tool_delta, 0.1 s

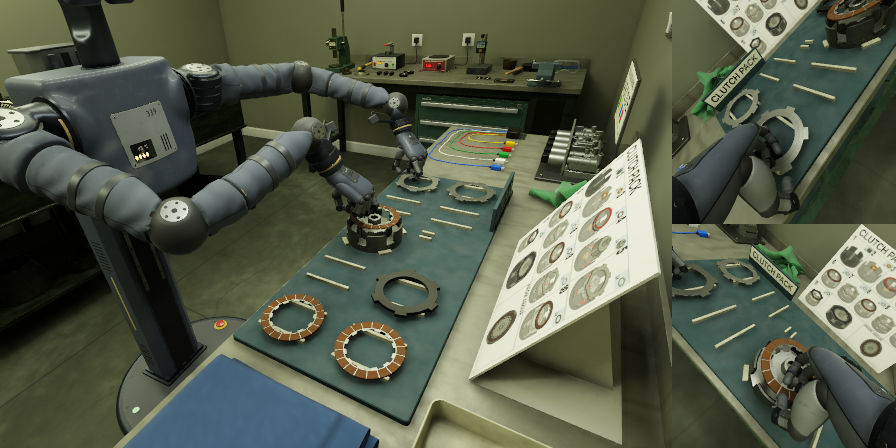R 18 445 771, -9 98 15, 96 12 -25, 6, tips 18 31 107, 18 60 108, 7 44 65, -10 42 58, -22 41 52. L 183 499 1076, -14 99 3, -58 -11 81, 21, tips 16 -22 106, 17 -72 107, 6 -44 74, -10 -40 66, -21 -39 59. Base. Camera 513, -3 52 86, 100 6 0

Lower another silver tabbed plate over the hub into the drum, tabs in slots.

R499501502503501498494t501509495i502488493m500501498r500501498l500500500 L500500500500499500501t500501500i500500500m500500499r500500500l500500500 B500500500
